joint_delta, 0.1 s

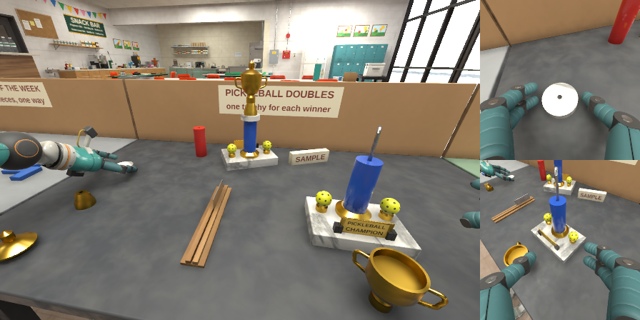R joints 9 36 12 127 65 -78 68, 429 -252 900, 55 53 -65, 70 -72 0, 73, tips 0 -46 145, 12 45 147, -12 44 146. L joints 38 57 -35 63 -100 15 -115, 658 448 779, 83 -14 -54, -25 -96 -14, 67, tips 0 42 145, 12 -42 147, -12 -41 147. Torso joints 469. Base. Head 9 26. Camera 198 14 1050, 89 14 -44, 16 -99 0

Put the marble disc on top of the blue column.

R501500500500500500500501t500500500i500500500m500500500 L502497499493506500492501t500500500i500500500m500500500 B500500500 E500499
